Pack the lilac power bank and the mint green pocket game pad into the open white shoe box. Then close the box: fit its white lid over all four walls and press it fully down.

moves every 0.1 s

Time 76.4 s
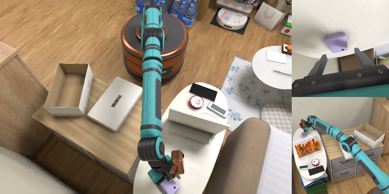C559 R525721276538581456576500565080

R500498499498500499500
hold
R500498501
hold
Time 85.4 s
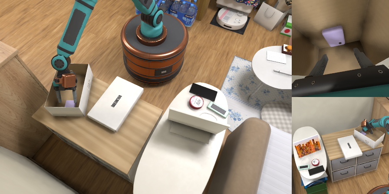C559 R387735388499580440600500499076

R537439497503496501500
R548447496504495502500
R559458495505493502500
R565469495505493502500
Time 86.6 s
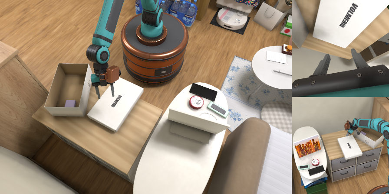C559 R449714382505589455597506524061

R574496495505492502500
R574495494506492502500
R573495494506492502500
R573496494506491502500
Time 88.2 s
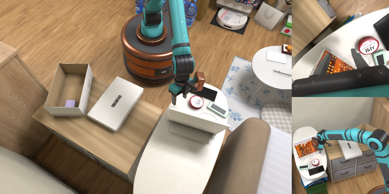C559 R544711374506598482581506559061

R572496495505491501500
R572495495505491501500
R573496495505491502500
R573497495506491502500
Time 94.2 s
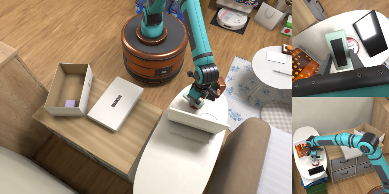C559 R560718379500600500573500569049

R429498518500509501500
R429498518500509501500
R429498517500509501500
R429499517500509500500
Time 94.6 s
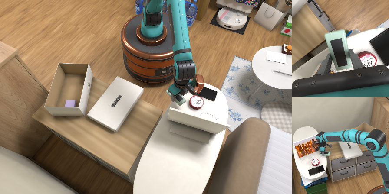C559 R537718384500600500579500561049

R429499517500509500500
R429499517500509501500
R429498517500509501500
R429498517500509501500
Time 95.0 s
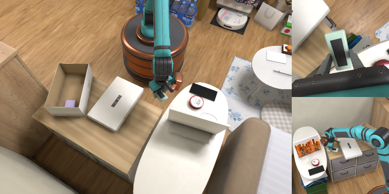C559 R514718389500600500585500552049

R429499517500509501500
R429499517500509501500
R429499517500509501500
R429499517500509500500
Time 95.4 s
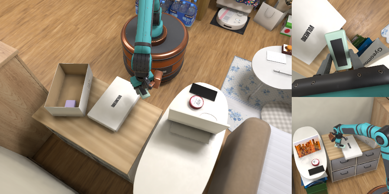C559 R491718394500600500590500543049

R429499517500509500500
R429499517500509501500
R429499517500509501500
R429499517500509501500
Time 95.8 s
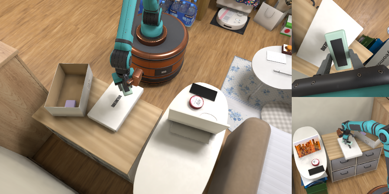C559 R468718399500600500594500534049

R428499517500509501500
R428499517500509501500
R428499517500509501500
R429499517500509500500
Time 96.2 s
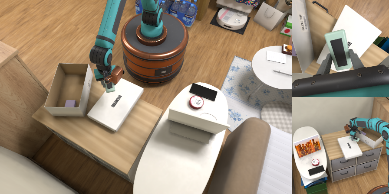C559 R445718405500600500597500524049

R429499517500509500500
R429499517500509501500
R429499517500509501500
R429501517501509501500
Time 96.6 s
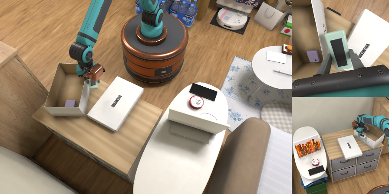C559 R422719410500600500599500514049

R430507516501509501500
R432513516500508501500
R437524515500508501500
R442535514500507501500
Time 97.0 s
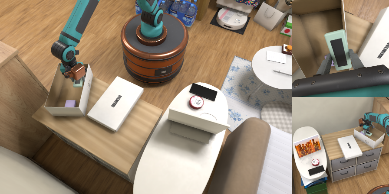C559 R399722415500600500600500505049

R453548511500506501500
R464557508500505501500
R477560505
R487558503
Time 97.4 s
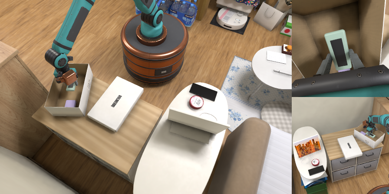C559 R386740418500600500600500498049

R495548502
R499537502
R501523501
R501512500500500500517
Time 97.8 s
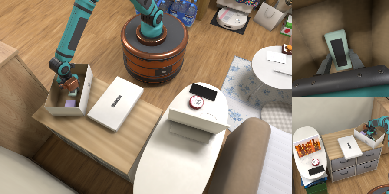C559 R384754419500600500600500498049

R500504500
hold
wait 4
R501499500
R502499500
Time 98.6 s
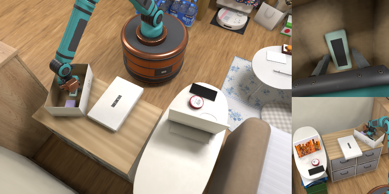C559 R384755418500600500600500498066

hold
hold
R501499500
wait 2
R501487500
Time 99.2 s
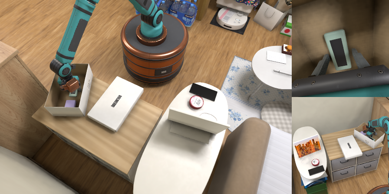C559 R384755418500600500600500498066

R501474500
R500455500
R500441500499500500497
R501431500
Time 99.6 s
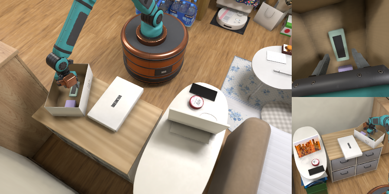C559 R384742418500600500600500498063

R503427500498500501500
R507428500493499504500
R513432499488498507500
R521439500483497509500
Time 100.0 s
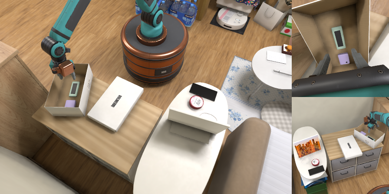C559 R387719418495600492600505499063

R528447499480496510500
R534455500478496510500
R539461500477496511500
R543467501477496512500
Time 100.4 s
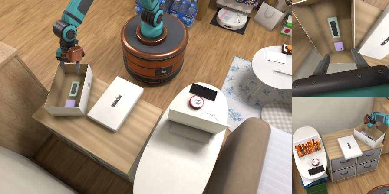C559 R397705418485593468599516501063

R546471502478496512500
R550475503478496513500
R552478504479496513500
R555482505479496515500
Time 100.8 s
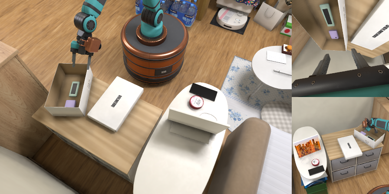C559 R413697418474580446595531500063

R557485505480497515500
R561489505480497516500
R563493506481498517500
R566498508482498518500
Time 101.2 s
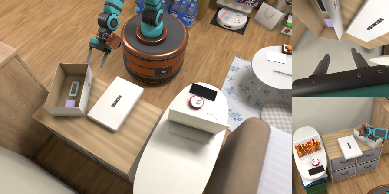C559 R432694420463560429588547494063

R568502509484500519500
R569507509486500520500
R568513510488501521500
R566520510491501522500
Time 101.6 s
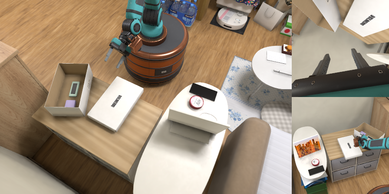C559 R454697423452539422575564485063

R563526511494502523500
R558533511497503524500
R552539511500503525500
R545543510503504525500
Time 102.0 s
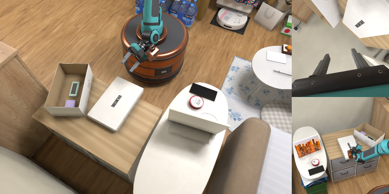C559 R473708426441522422555581481063

R538546509505505524500
R530549508506506524500
R523553507508506523500
R515556506509506523500
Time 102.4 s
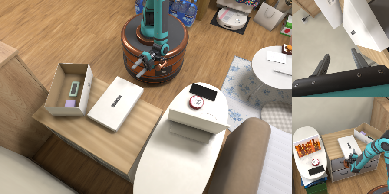C559 R483724429432511428530594485063

R509559506510507522500
R501561505511507521500
R496561504511508518500
R493552503509507514500
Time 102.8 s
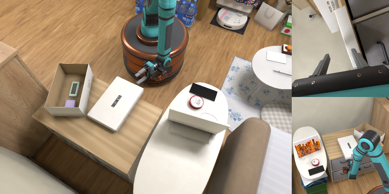C559 R484744430425502434507600495063

R493539503507505510500
R494523502504503506500
hold
hold
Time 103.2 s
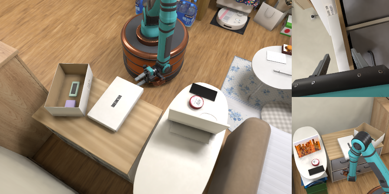C559 R482753430422500437500600500063

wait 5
R499499501
hold
hold
R493498496
R487497491
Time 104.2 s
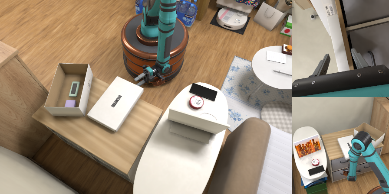C559 R481753430422500437500600500063

R483497487
R483498487
R487499490
R491499494
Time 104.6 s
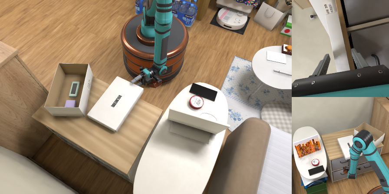C559 R476752426422500437500600500063

hold
hold
hold
R500498500500500500460
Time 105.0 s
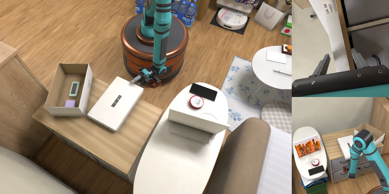C559 R475752425422500437500600500063

R500499500500500500460
R500499500500500500460
R500499501500500500462
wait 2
R500488501499500500500
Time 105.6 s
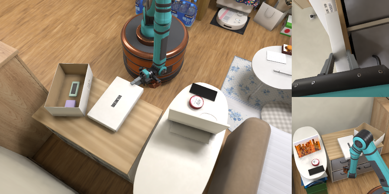C559 R475752425422500437500600500035

R500475501498500501500
R500457501497500502500
R499445501496500502500
R498437501496500502500
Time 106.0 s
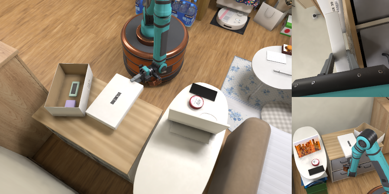C559 R475742425422498437499600498035

R494434502495499503500
R484438504495497503500
R471445505496496503500
R457458507497494503500
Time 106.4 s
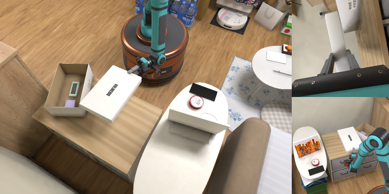C559 R471722426424493435496600493035

R448472509498493502500
R442484511498492502500
R439492511499491502500
R438495512499491502500
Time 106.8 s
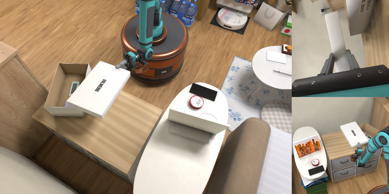C559 R453715428430490429495599491035

R438497513500491501500
R439498515499491501500
R439499517499491501500
R440499520499491501500
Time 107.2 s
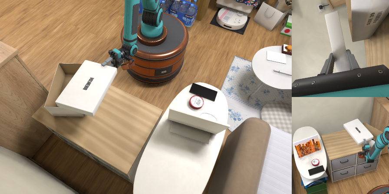C559 R433715432439489422494599490035

R440500522500492501500
R442500525500492501500
R443501526500492502500
R444501528499492502500
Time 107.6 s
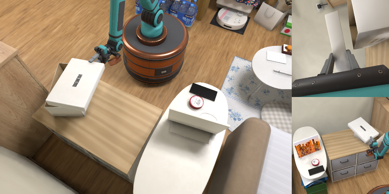C559 R414715439447489416494599490035

R445501530499492501500
R448502532499492501500
R452503532499492501500
R462507527499493501500
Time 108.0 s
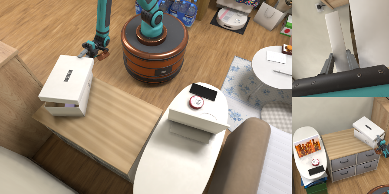C559 R397716449456487411494599489035

R473509520
R485508511500498501500
hold
hold
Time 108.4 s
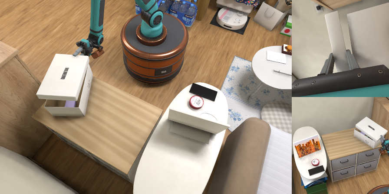C559 R390719454460487409493599489035

R501499501
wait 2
R501499500500499500500
hold
R502502500
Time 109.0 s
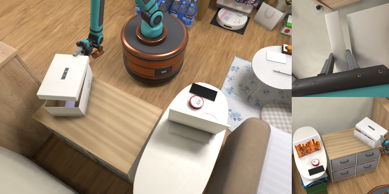C559 R390719454461487409493599489035

R503505500500499500500
R503508500
R502509500
R500508501
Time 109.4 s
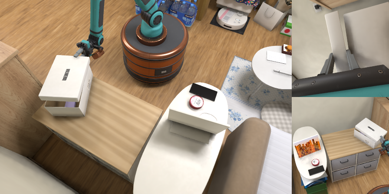C559 R390722454461488409494599489035

R498507501
R498507501500500499500
R499509500500500498500
R500510500500499496500
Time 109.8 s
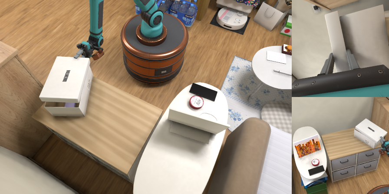C559 R390725454461488409495599489035

R501512500499499495500
R501512500
R501512500500500497500
R501510500
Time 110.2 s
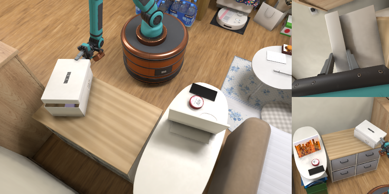C559 R390729454461490408499599489035

R501506500
hold
R501500500
hold
hold
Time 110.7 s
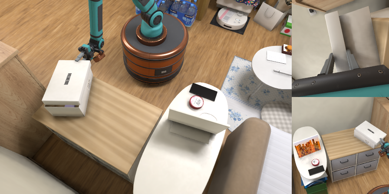C559 R390731454461490408500599490035

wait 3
R502498500
hold
hold
R501499501500499500517
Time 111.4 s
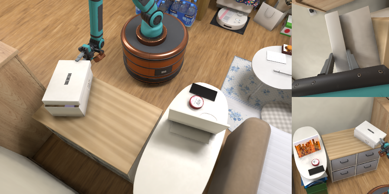C559 R390731454461490409500599490035

hold
hold
hold
R501499504
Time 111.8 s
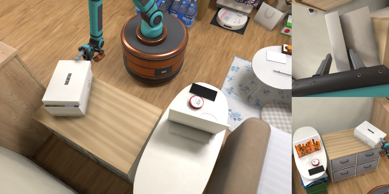C559 R390731454462490408500599490052

R502500513
R497496518
R489488518
R483481511
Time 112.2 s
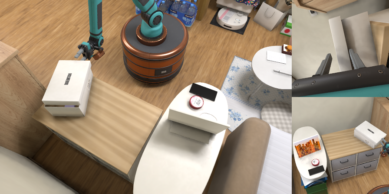C559 R388730459462490408500599490052

R483480502
R488485494
R493491488
R497494485
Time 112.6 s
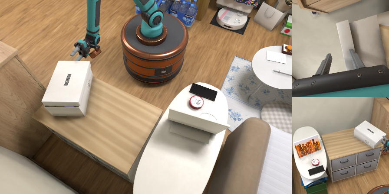C559 R384726457462490408500599490052

R499497484
R500497487
R501498491
hold
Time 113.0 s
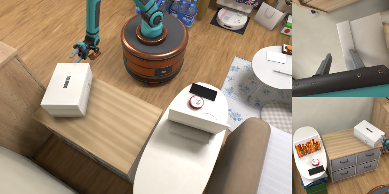C559 R383725453462491408500599490052

hold
hold
R501495500
R501492499
R502490499
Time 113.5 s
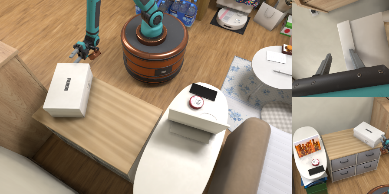C559 R384724453462490408500599490052

R502490499
R502491503
R501492507
R501495508
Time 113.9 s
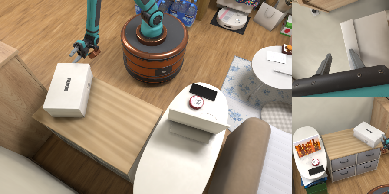C559 R384722454462491408500599490052

hold
hold
hold
R501490505501501501500
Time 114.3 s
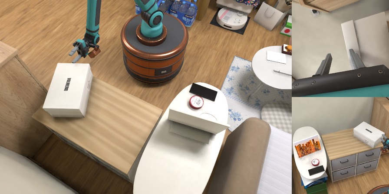C559 R384722455462491408500599490052

R501482507502502501500
R500475501507504501500
R500475490513507500500
R499477478518509499500
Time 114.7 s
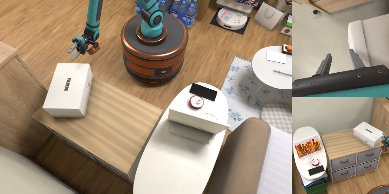C559 R383715454457498410499600498052

R498482472521510497460
R498487467522510495460
R499491465522509493463
R500494463522508492500
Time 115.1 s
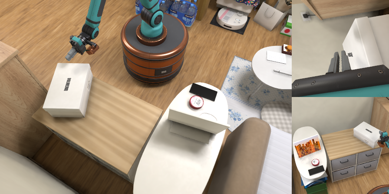C559 R382711443448521417505597522000

R500496463522507490500
R500498463521507489500
R501500463520507487500
R502503464520506486500
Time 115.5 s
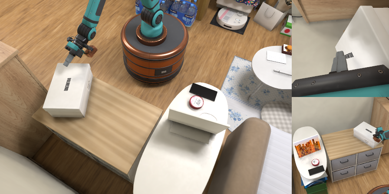C559 R382711431446546429519588542000

R502505464519505485500
R502507466519505484500
R502508467518504484500
R503509469517504483500
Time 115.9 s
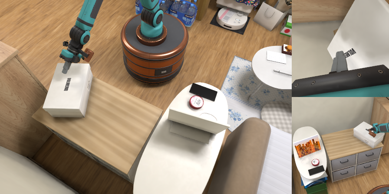C559 R382714420453568444536573558000

R504512470516503483500
R505515473515502482500
R504518477514502483500
R504519483511501487500
